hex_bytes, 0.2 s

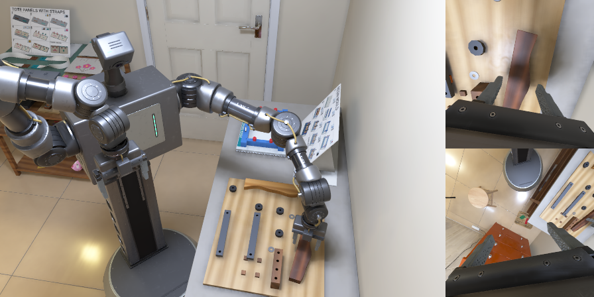R -278 787 723, 0 100 0, 82 0 58, 110. L 288 1206 807, 0 100 0, 94 0 -35, 70. Base. Camera 1282, -1 67 74, 100 1 0

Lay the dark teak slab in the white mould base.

8008008008008008000008038009288008008005E1800800800
